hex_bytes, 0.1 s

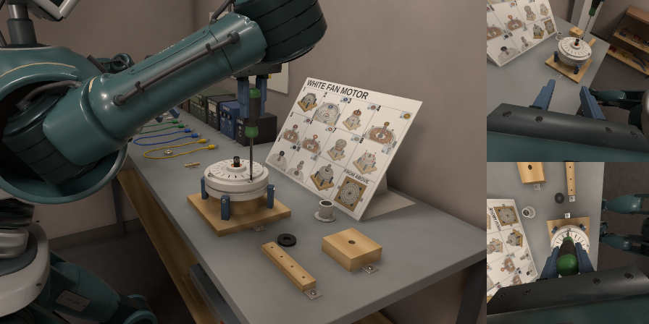R 18 173 739, 0 100 0, -81 0 -59, 29. L -208 243 977, 65 55 -52, -62 -1 -78, 48. Base. Camera 436, 0 36 93, 100 0 0

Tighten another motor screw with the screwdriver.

7F680D8007FE7FDAAAFD18008008008008008008F6800800800
